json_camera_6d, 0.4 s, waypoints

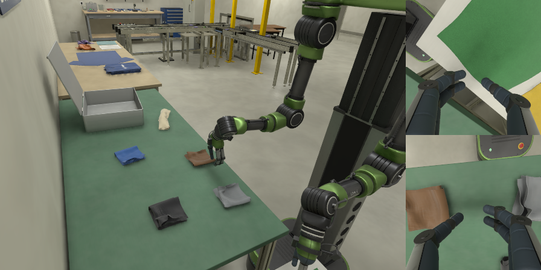R 59 122 1233, -4 86 52, 46 48 -75, 35, tips 0 -27 146, 12 26 147, -12 25 147. L 288 410 759, -4 85 52, -39 46 -80, 27, tips 0 23 145, 12 -22 147, -12 -22 147. Base. Camera 817, 4 -86 -51
{"right": {"position": [0.059, 0.122, 1.233], "rotation": [0.885, -0.207, 0.417, 0.463, 0.475, -0.748], "gripper": 0.035, "thumb": [0.000, -0.027, 0.146], "index": [0.012, 0.026, 0.147], "middle": [-0.012, 0.025, 0.147]}, "left": {"position": [0.288, 0.410, 0.759], "rotation": [0.920, 0.236, -0.314, -0.390, 0.463, -0.796], "gripper": 0.027, "thumb": [0.000, 0.023, 0.145], "index": [0.012, -0.022, 0.147], "middle": [-0.012, -0.022, 0.147]}, "base": [0.000, 0.000, 0.000]}

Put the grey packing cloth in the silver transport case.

{"right": {"position": [0.038, 0.111, 1.263], "rotation": [0.889, -0.203, 0.410, 0.454, 0.492, -0.743], "gripper": 0.037, "thumb": [0.000, -0.028, 0.146], "index": [0.012, 0.026, 0.147], "middle": [-0.012, 0.026, 0.147]}, "left": {"position": [0.232, 0.341, 0.886], "rotation": [0.996, 0.074, -0.040, -0.074, 0.537, -0.840], "gripper": 0.031, "thumb": [0.000, 0.025, 0.145], "index": [0.012, -0.024, 0.147], "middle": [-0.012, -0.025, 0.147]}, "base": [0.000, 0.000, 0.000]}
